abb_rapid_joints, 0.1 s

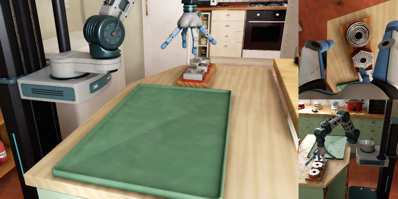R joints 2 -59 30 82 0 68 118, 465 370 119, 1 1 -100, 49 -87 0, 113, tips 0 -66 158, 124 0 138, 0 66 157, -124 0 138. Torso joints 582. Base. Camera 673 -891 383, -29 88 -38, 95 30 -3
MoveAbsJ [1.8,-59.3,30.0,81.6,0.0,67.8,118.3], vmax, fine, tool0;
g_MoveTo 112.9;
Set_thumb [0.0,-66.2,157.5];
Set_index [123.7,0.0,138.5];
Set_middle [0.0,65.7,157.4];
Set_ring [-124.0,0.0,138.2];
Set_torso [581.5];
Set_base [0.0,0.0,0.0];

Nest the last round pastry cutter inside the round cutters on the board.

MoveAbsJ [7.1,-67.8,19.2,94.0,-0.5,66.7,122.0], vmax, fine, tool0;
g_MoveTo 113.3;
Set_thumb [0.0,-66.8,157.5];
Set_index [123.7,0.0,138.3];
Set_middle [0.0,65.8,157.5];
Set_ring [-123.5,0.0,137.9];
Set_base [0.1,0.0,0.0];
